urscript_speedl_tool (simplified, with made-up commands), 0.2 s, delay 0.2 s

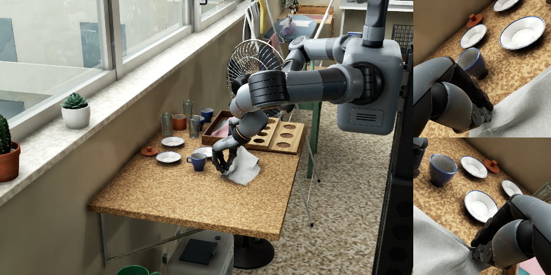R 120 734 1694, -1 100 -6, -97 1 22, 0, tips 16 41 124, 24 52 125, 6 52 125, -13 48 121. L 65 759 1548, 1 100 5, 94 0 -33, 0, tips 16 -42 123, 24 -51 124, 6 -55 126, -13 -48 121. Base. Camera 794, 0 39 92, 100 0 0

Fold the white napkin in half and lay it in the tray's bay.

right: speedl(in_tool([0.001, -0.012, -0.068, 0.00, 0.00, 0.00]), a=5)
right: rq_move(255)
right: set_thumb([0.000, 0.000, 0.000])
right: set_index([0.000, 0.000, 0.000])
right: set_middle([0.000, 0.000, 0.000])
right: set_ring([0.000, 0.000, 0.000])
left: speedl(in_tool([-0.011, 0.007, -0.061, 0.00, 0.00, 0.00]), a=5)
left: rq_move(176)
left: set_thumb([0.003, 0.045, -0.002])
left: set_index([0.005, -0.038, 0.001])
left: set_middle([0.000, -0.015, 0.000])
left: set_ring([-0.007, -0.047, -0.002])
set_base([0.000, 0.000, 0.00])
